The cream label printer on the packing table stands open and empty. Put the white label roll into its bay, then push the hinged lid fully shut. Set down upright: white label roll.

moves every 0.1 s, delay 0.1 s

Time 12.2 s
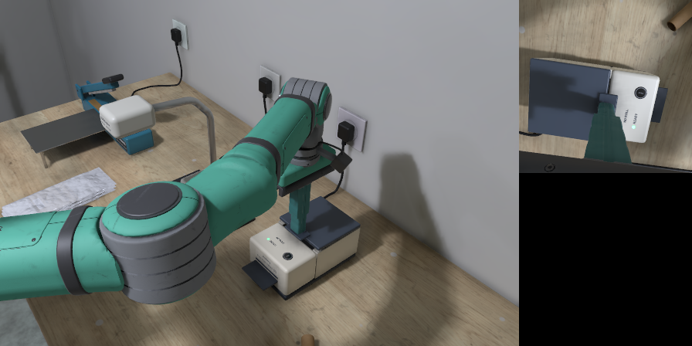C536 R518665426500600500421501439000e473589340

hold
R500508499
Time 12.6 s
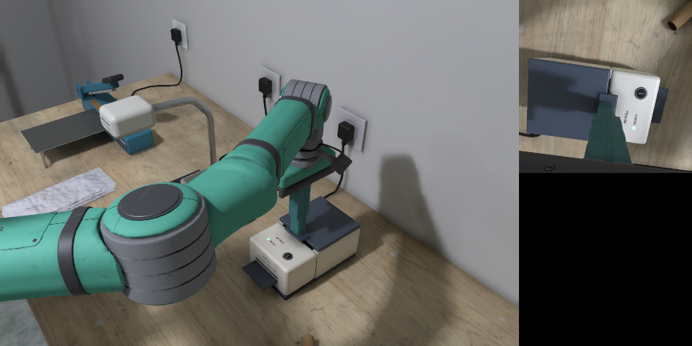C536 R518666426500600500421500439000e473589340

R495462496500500500540
R491455492500500500540
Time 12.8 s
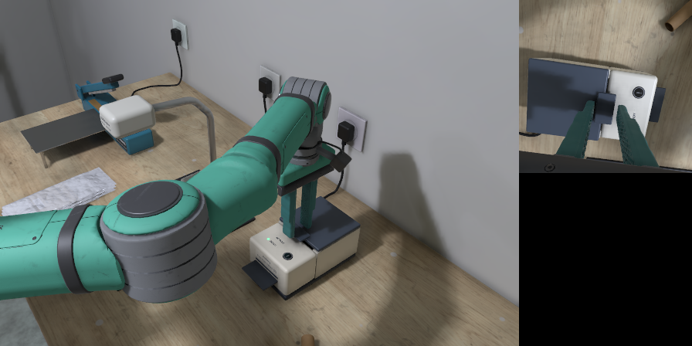C536 R517661425500600500421500439055e473584339

R487459491500500500540
R489468491500500500540
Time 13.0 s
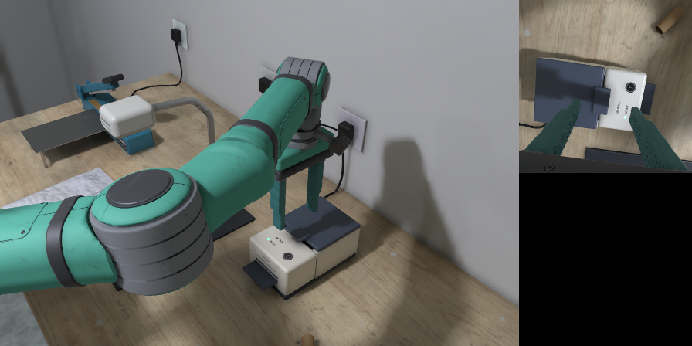C536 R516653424500600500421500439080e472582338

R492479495500500501529
R496489497500500501500
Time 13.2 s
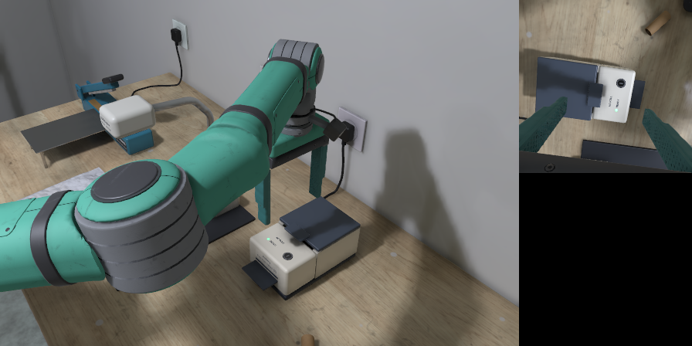C536 R513645422501600500421501439128e471576334

hold
hold
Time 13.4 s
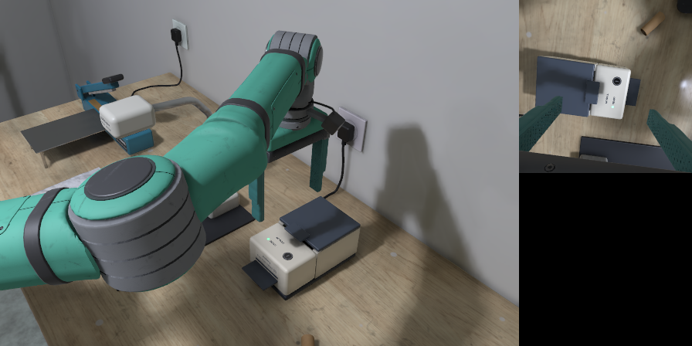C536 R512643421500600500421500439128e471576334

hold
hold
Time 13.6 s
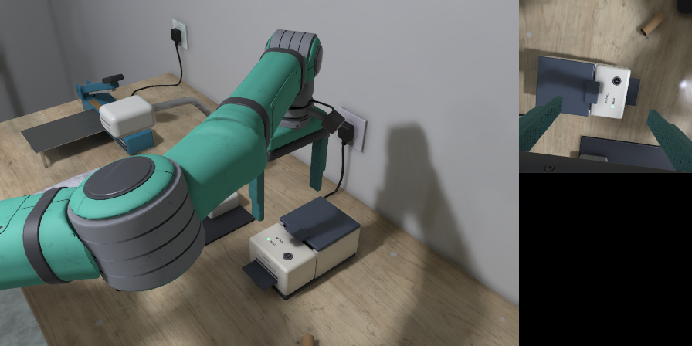C536 R512643421500600500421500439128e471576334

hold
hold
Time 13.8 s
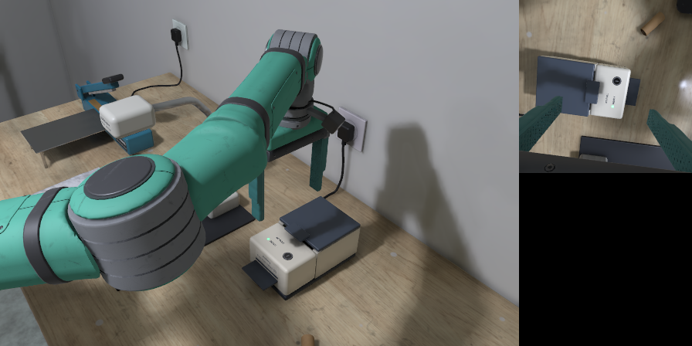C536 R512643421500600500421500439128e471576334

hold
hold
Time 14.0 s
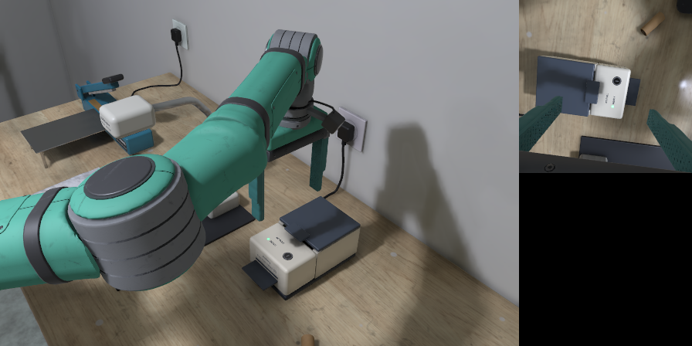C536 R512643421500600500421500439128e471576334

hold
hold
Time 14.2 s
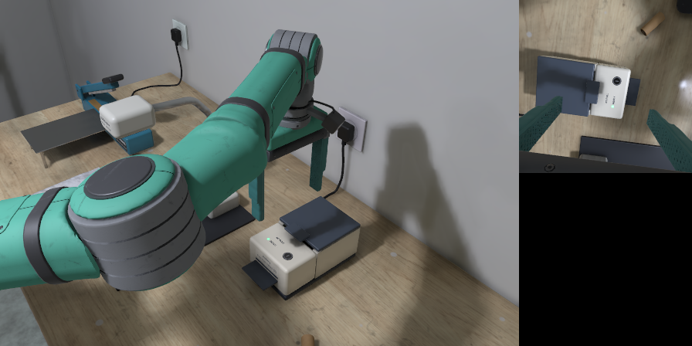C536 R512643421500600500421500439128e471576334

done
